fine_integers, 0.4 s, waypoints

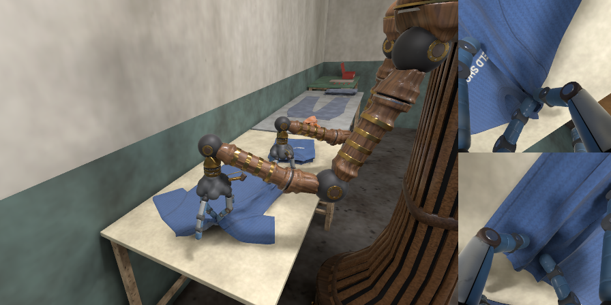R 545 -116 818, 0 0 -100, 98 -18 0, 30, tips 0 -24 177, 140 0 163, 0 25 178, -142 0 161. L 634 455 904, 0 0 -100, -100 7 0, 0, tips 0 10 175, 115 0 177, 0 -9 173, -116 0 177. Base. Camera 218 1127 1492, 42 -82 -39, -90 -44 -6
54536,-11570,81763,24077,20166,15,2981,0,-2436,17705,13983,-12,16292,-6,2505,17765,-14225,7,16100,63387,45544,90449,21402,-22959,48,0,0,1021,17460,11537,1,17694,12,-892,17347,-11556,4,17715,0,0,0

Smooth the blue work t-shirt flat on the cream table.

54489,-11603,81512,24075,20168,-3,523,0,-1412,17215,13494,-11,16712,-6,731,16841,-13480,7,16721,63425,45504,90414,21507,-22823,17,51,0,-675,16263,11521,1,17704,10,1608,15448,-11546,4,17722,0,0,0
